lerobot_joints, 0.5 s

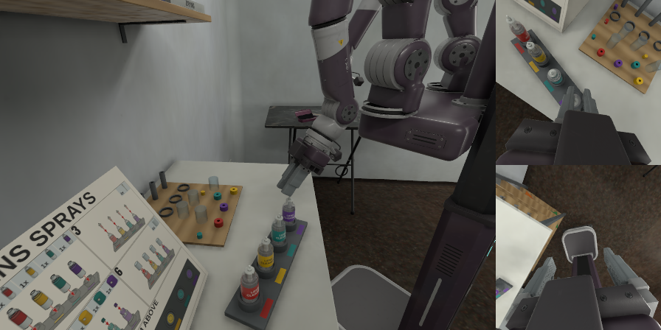R joints -29 16 29 109 0 26 29, 349 -28 1019, 0 0 -100, 0 -100 0, 94. L joints 70 5 66 125 0 -51 0, 150 434 954, 20 53 -82, 94 -34 0, 18. Torso joints 807. Base. Camera -230 824 1284, 73 -53 -44, -60 -80 -3
{"right_j1.pos": -29.0, "right_j2.pos": 15.8, "right_j3.pos": 29.1, "right_j4.pos": 109.1, "right_j5.pos": -0.1, "right_j6.pos": 26.1, "right_j7.pos": 29.1, "right_grip.pos": 100, "left_j1.pos": 69.6, "left_j2.pos": 4.8, "left_j3.pos": 66.0, "left_j4.pos": 125.4, "left_j5.pos": 0.2, "left_j6.pos": -50.9, "left_j7.pos": 0.1, "left_grip.pos": 19, "t1.pos": 806.8, "forward.pos": 0.0, "left.pos": 0.0, "turn_left.pos": 0.0}

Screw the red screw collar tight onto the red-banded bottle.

{"right_j1.pos": -28.9, "right_j2.pos": 15.8, "right_j3.pos": 29.1, "right_j4.pos": 109.1, "right_j5.pos": 0.0, "right_j6.pos": 26.1, "right_j7.pos": 29.0, "right_grip.pos": 100, "left_j1.pos": 64.7, "left_j2.pos": 17.5, "left_j3.pos": 46.4, "left_j4.pos": 109.5, "left_j5.pos": -0.3, "left_j6.pos": -11.8, "left_j7.pos": 0.2, "left_grip.pos": 39, "t1.pos": 806.7, "forward.pos": 0.0, "left.pos": 0.1, "turn_left.pos": 0.0}
